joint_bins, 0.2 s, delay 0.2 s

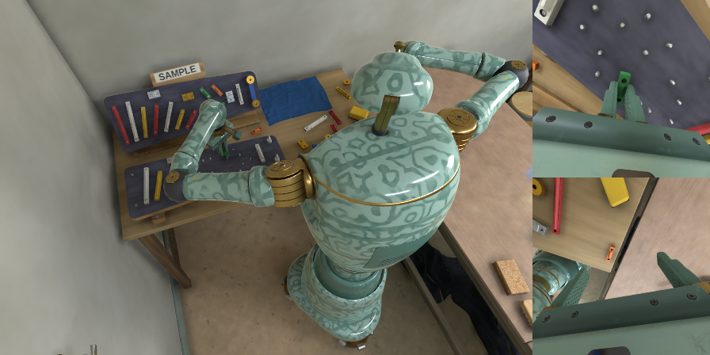R joints 97 73 -86 128 127 -111 57, 389 -311 175, 1 1 -100, 56 -83 0, 110. L joints 66 63 -62 105 113 -112 -75, 463 351 90, -1 -1 -100, -49 87 0, 13. Torso joints 296. Base. Camera -357 405 1120, 53 -14 -84, -32 -94 -5

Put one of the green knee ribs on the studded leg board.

128 128 128 128 128 128 128 255 126 128 128 128 125 131 126 1 128 128 128 128
